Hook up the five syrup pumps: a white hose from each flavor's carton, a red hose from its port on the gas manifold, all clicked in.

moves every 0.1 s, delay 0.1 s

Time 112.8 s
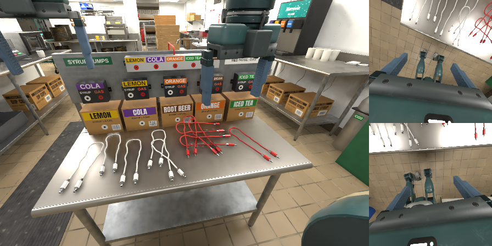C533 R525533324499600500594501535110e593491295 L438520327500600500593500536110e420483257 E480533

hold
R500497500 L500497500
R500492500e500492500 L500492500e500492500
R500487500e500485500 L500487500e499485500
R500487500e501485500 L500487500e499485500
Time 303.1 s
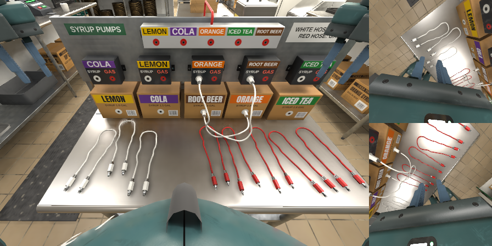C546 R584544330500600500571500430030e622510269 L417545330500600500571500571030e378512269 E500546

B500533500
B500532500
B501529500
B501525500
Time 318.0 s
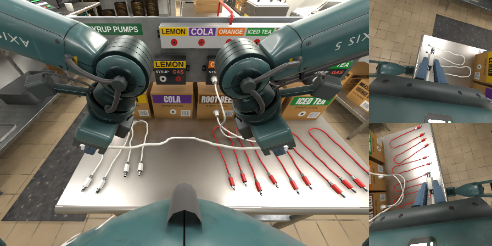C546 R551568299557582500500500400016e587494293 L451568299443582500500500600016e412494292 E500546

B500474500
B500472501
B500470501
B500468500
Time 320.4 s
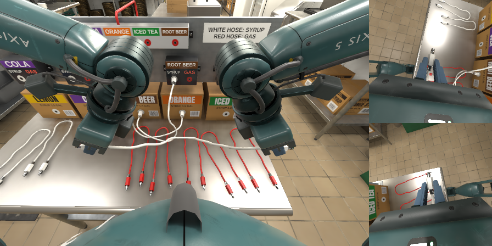C546 R551568299557582500500500400016e588494293 L451568299442582500500500600016e413494292 E500546

B500478500
B500480500
B500483500
B500485500
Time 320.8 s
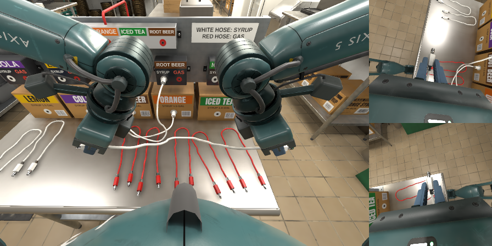C546 R551569299557582500500500400016e588494293 L450568299442582500500500600016e413494292 E500546

B500488500
B500491500
B500494500
hold
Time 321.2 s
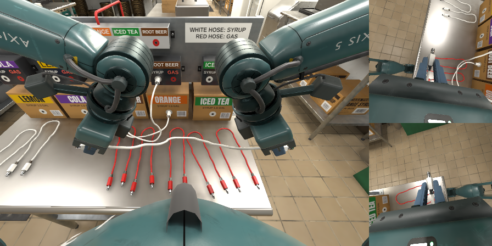C546 R551569299557582500500500400016e588494293 L450568299442582500500500600016e413494292 E500546

hold
hold
hold
hold
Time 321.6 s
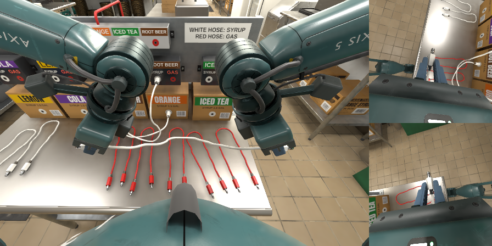C546 R551568299557582500500500400016e588494293 L451568299442582500500500600016e413494292 E500546

R500502504500496500500 L502497504500504500500
R499504510500492500500 L505493509500508500500
R499507519500484500500 L509486518500516500500e507487493
R499510529500477500500 L513480526500523500500e508483489
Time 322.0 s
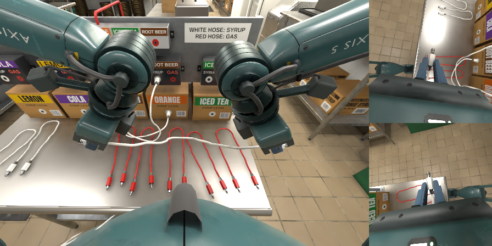C546 R550570303557582507513500401016e588496294 L453565303443582508513500599016e415492291 E500546

R498514537500470500500 L517474534500530500500e503489492
R497517543500465500500 L519471540500536500500e496496494
R496517545500463501500 L520469541500537500500e492499495
R496517546500461501500 L521469542500538500500e489502496
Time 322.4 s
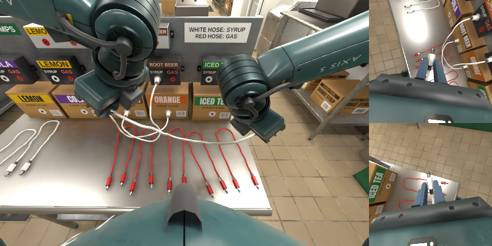C546 R549577321547582533558499419016e592502295 L461553319454582533559500581016e414489288 E500546

R496520547500461501500 L522472542500539500500e488505498
R495523548500462500500 L521478541499538500500e487508500
R493528548501466500500 L520489538499534500500e489514505
R492533547501470501500 L518502533500530500500e490520510
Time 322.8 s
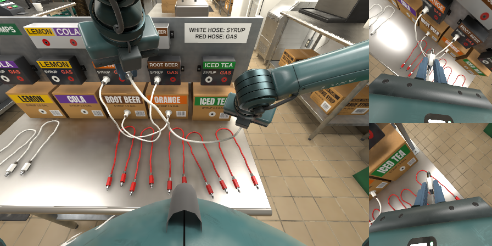C546 R547587342523582553592499461016e600510295 L470544337479583551593500538016e409493289 E500546

R492538545500474501500e508532508 L516514528500525500500e492522512
R492539542500479501500e501533511 L514523523500520500500
R492538536500485501500e493527513 L512530518500515500500
R492535530500489501500e489523513 L508531513500511500500
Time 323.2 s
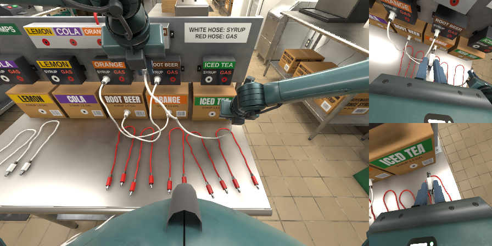C546 R544602358506582557600500490016e602520298 L476551347495583555600500510016e407499292 E500546

R493526522500493501500e491519510 L506525508500508500500
R496515513500496500500e497516505 L503515504500504500500
R498507506e499508502 L502507501
Re501504500
